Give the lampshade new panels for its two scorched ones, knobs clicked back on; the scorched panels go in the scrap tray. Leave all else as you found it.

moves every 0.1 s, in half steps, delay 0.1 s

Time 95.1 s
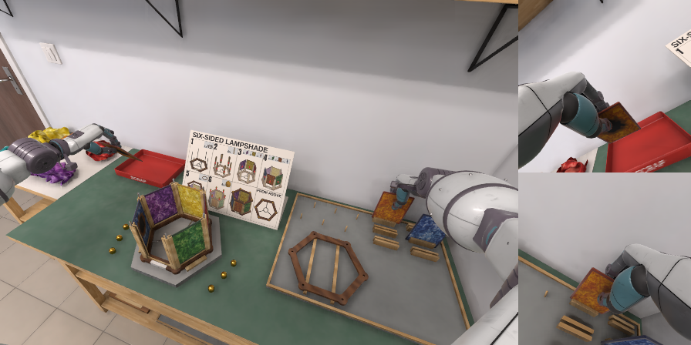C538 R633650402505600508532490594000t522546652i534565655m509565654e585560274 L365633448522575562476566429000t521452654i533434655m510433654e302609291

R500472500 L498566589515498495500
R498486501 L500568589515498495500
R501496502 L500566589515500495500
L502566582511500498500
L506564571509500498500
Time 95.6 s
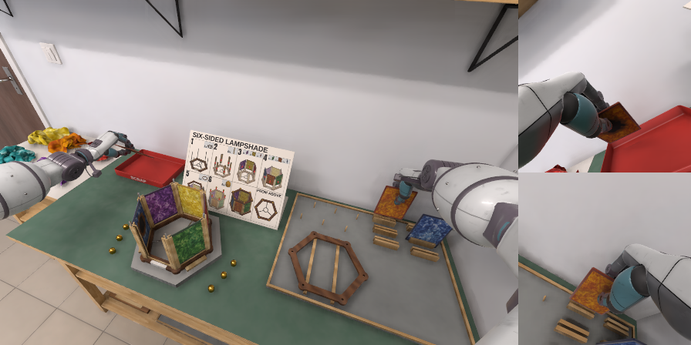C538 R633647403505600508532491594000t522546652i534565655m509565654e586558273 L363651472525566571479575438000t521452654i533434655m510433654e317604312

L511558549
L511548528
L507540505
L500536487
L493532480
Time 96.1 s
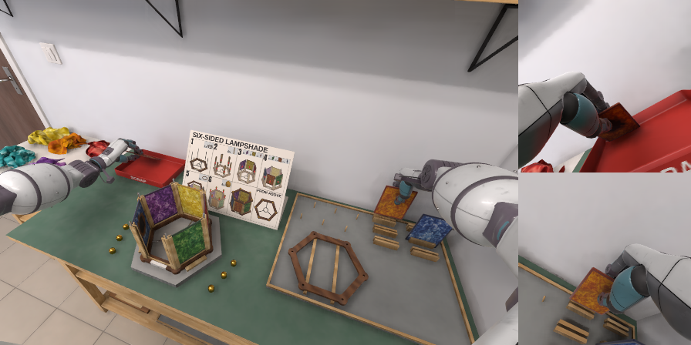C538 R633647403505600508532491594000t522546652i534565655m509565654e586558273 L364663478525564573479577439000t521452654i533434655m509433653e330602322

L494528481
L498516491
L502506499
hold
hold
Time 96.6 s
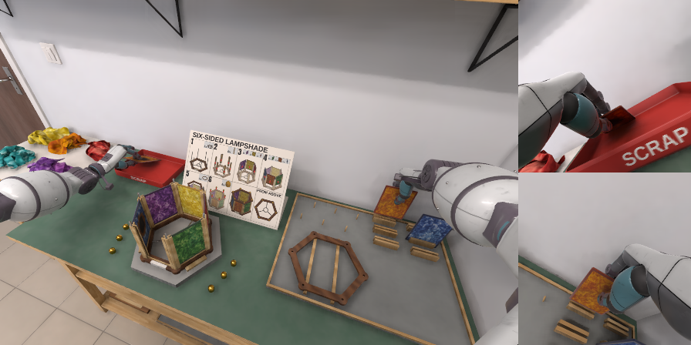C538 R633647403505600508532491594000t522546652i534565655m509565654e586558273 L363667476525564573480577439000t521453654i533434655m509433653e330604321

R478494496 L500502500t501486495i499507497m499505497
R454484490 Lt500495499i500502499m500502499
R426474482 Lt501500500i500499500m500499500
R408470476500502500500 Lt500501500
R398468474 Li499499500m500499500
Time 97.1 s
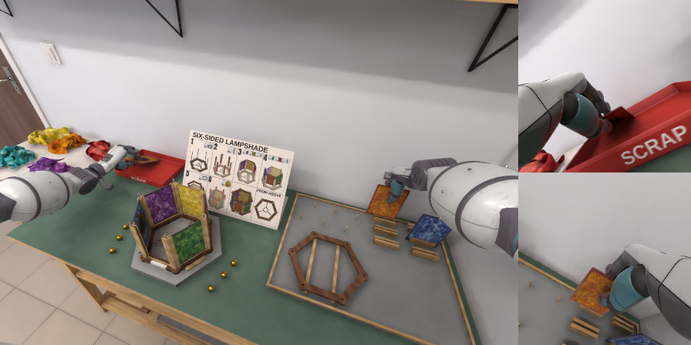C538 R618642399506599509533490594000t522546652i534565655m509565654e590553263 L363667475525564573480577439002t522455654i533432655m509432653e330604321

R397468475e517474459 Lt500500499i500499500m500499500
R394470475e514476467 Lt500502499i500497500m500496500
R394470475 Lt500506499i500492499m500493500
R396470474 Lt500509500i500490500m500490501
R405470476498502501500 Lt500508500i500489500m500489501
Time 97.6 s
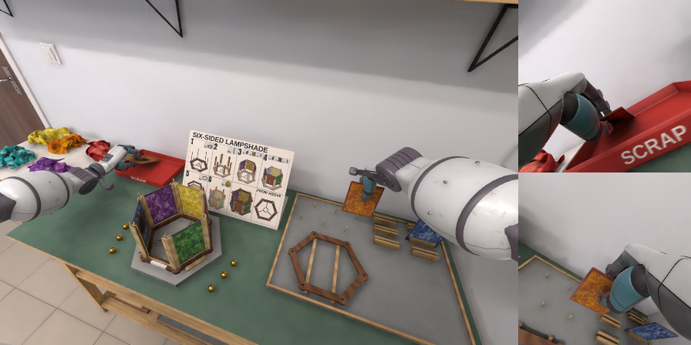C538 R590634392506599509533490594000t522546652i534565655m509565654e594548254 L363667476525564572479577439015t521461653i533425654m509425653e330604321

R440480486 Lm500493501e508512493
Lm500497501e514520488
R500502500 Li501499500
Le516516491
R501500502500500503500 Le521520490
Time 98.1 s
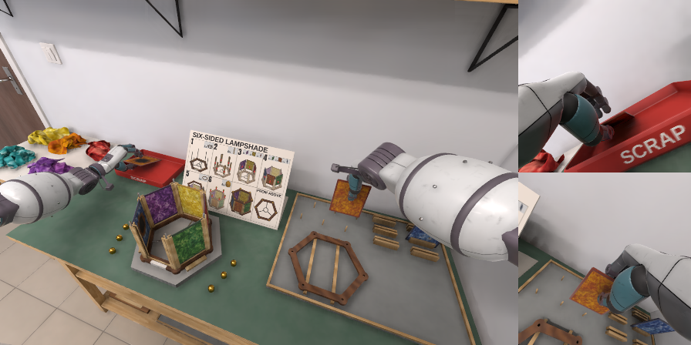C538 R582631390505599508534490594000t522546652i534565655m509565654e595548253 L363667476525564573479577439027t521466653i534418655m510418655e333607319

R500500500 Le521520490
Rt503516495m499493497
Le518514493
Le525518492
Le525518492
